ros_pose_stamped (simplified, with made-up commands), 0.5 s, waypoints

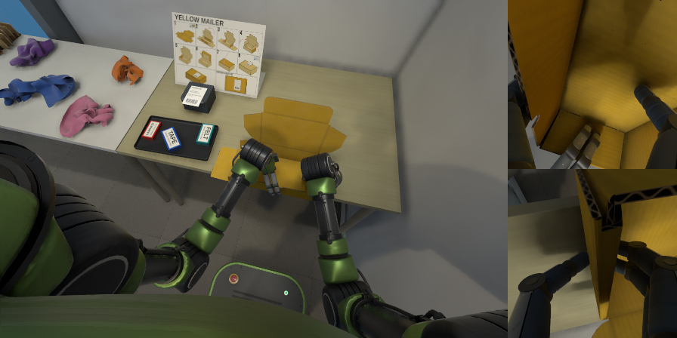R 530 -117 29, 37 16 -92, -2 99 16, 20, tips 0 -10 143, 12 28 145, -12 26 145. L 490 32 30, -9 -35 -93, 95 24 -19, 98, tips 0 59 145, 12 -55 147, -12 -58 146. Base. Camera 95 15 806, 47 12 -87, 24 -97 0
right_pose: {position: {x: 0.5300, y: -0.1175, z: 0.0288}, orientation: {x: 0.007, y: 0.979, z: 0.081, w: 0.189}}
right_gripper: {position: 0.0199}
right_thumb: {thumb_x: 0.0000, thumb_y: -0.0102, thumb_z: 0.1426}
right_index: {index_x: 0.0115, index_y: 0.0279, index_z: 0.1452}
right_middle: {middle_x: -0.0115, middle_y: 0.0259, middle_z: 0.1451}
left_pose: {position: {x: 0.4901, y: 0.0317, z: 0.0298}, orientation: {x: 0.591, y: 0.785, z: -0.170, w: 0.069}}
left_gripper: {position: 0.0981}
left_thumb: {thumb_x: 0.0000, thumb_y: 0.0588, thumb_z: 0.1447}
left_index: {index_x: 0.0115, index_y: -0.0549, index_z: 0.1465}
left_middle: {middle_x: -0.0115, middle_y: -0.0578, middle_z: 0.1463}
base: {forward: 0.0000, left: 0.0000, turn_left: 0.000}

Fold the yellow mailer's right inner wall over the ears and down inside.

right_pose: {position: {x: 0.5306, y: -0.1184, z: 0.0315}, orientation: {x: 0.017, y: 0.973, z: 0.135, w: 0.189}}
right_gripper: {position: 0.0037}
right_thumb: {thumb_x: 0.0000, thumb_y: 0.0086, thumb_z: 0.1347}
right_index: {index_x: 0.0115, index_y: 0.0180, index_z: 0.1435}
right_middle: {middle_x: -0.0115, middle_y: 0.0115, middle_z: 0.1418}
left_pose: {position: {x: 0.4866, y: 0.0311, z: 0.0212}, orientation: {x: 0.588, y: 0.786, z: -0.184, w: 0.054}}
left_gripper: {position: 0.0957}
left_thumb: {thumb_x: 0.0000, thumb_y: 0.0572, thumb_z: 0.1459}
left_index: {index_x: 0.0115, index_y: -0.0543, index_z: 0.1462}
left_middle: {middle_x: -0.0115, middle_y: -0.0554, middle_z: 0.1468}
base: {forward: -0.0001, left: 0.0001, turn_left: 0.000}
